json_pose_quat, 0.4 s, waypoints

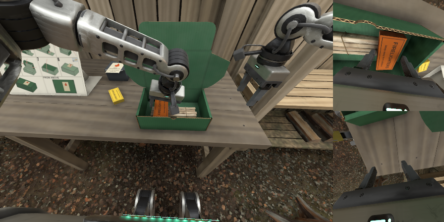R 441 -270 949, 0 0 -100, 100 2 0, 70. L 438 38 882, 25 22 -94, -3 97 22, 72. Base. Head 3 48. Camera 119 3 1211, 66 3 -75, 4 -100 0
{"right": {"position": [0.441, -0.270, 0.949], "rotation": [0.001, -0.699, -0.715, 0.000], "gripper": 0.070}, "left": {"position": [0.438, 0.038, 0.882], "rotation": [0.126, 0.002, 0.985, 0.114], "gripper": 0.072}, "base": [0.000, 0.000, 0.000], "head": [0.044, 0.845]}

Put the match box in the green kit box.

{"right": {"position": [0.440, -0.270, 0.948], "rotation": [0.003, -0.698, -0.716, 0.001]}, "left": {"position": [0.440, 0.085, 0.950], "rotation": [0.131, -0.040, 0.985, 0.101], "gripper": 0.075}, "base": [0.000, 0.000, 0.001], "head": [0.043, 0.841]}
